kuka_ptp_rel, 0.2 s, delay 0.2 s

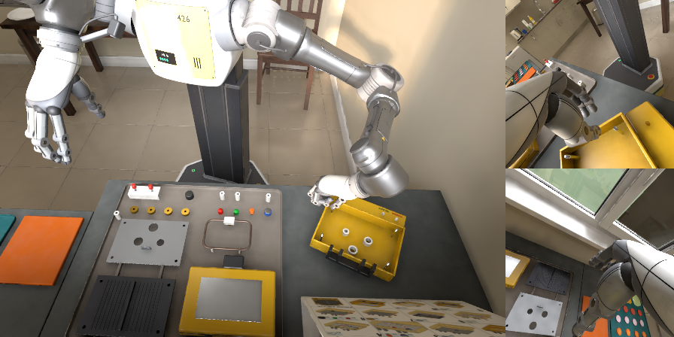R joints 106 40 -66 98 -104 94 -100, 561 37 442, 0 0 -100, 100 0 0, 104, tips 9 -10 133, 25 112 135, 7 113 135, -11 113 131. L joints -18 65 18 112 106 -97 -87, 325 523 87, 0 0 -100, 16 99 0, 24, tips 15 -31 134, 26 -70 135, 6 -71 135, -11 -43 72. Torso joints 722. Base. Camera 856 467 836, -61 -20 -77, -30 95 0

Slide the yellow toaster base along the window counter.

R: PTP_REL {A1 0.00, A2 -0.03, A3 -0.01, A4 -0.05, A5 -0.01, A6 -0.01, A7 -0.02}
L: PTP_REL {A1 0.59, A2 -0.79, A3 -1.51, A4 -1.08, A5 -1.31, A6 0.41, A7 -1.07}
L: GRIP(24.0)
